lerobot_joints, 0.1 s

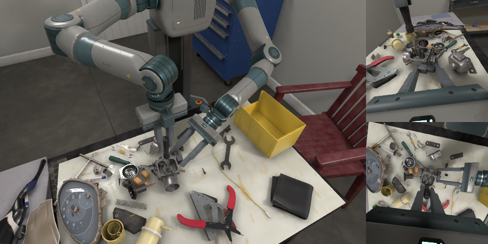R joints 99 48 -96 82 96 -91 -148, 683 -378 212, 1 1 -100, -3 100 1, 19. L joints 61 -1 -80 69 -102 32 -22, 644 -317 50, 16 -84 -52, -98 -19 1, 54. Torso joints 652. Camera 1120 -538 815, -60 30 -74, 44 90 1
{"right_j1.pos": 99.0, "right_j2.pos": 48.1, "right_j3.pos": -96.0, "right_j4.pos": 81.9, "right_j5.pos": 95.8, "right_j6.pos": -90.8, "right_j7.pos": -148.2, "right_grip.pos": 15, "left_j1.pos": 60.8, "left_j2.pos": -0.8, "left_j3.pos": -79.9, "left_j4.pos": 69.3, "left_j5.pos": -102.2, "left_j6.pos": 31.9, "left_j7.pos": -21.8, "left_grip.pos": 42, "t1.pos": 652.1}

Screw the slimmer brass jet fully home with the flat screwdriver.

{"right_j1.pos": 98.8, "right_j2.pos": 48.2, "right_j3.pos": -96.0, "right_j4.pos": 82.1, "right_j5.pos": 95.7, "right_j6.pos": -90.6, "right_j7.pos": -148.0, "right_grip.pos": 0, "left_j1.pos": 60.8, "left_j2.pos": -0.8, "left_j3.pos": -79.9, "left_j4.pos": 69.3, "left_j5.pos": -102.1, "left_j6.pos": 31.9, "left_j7.pos": -22.1, "left_grip.pos": 38, "t1.pos": 652.1}
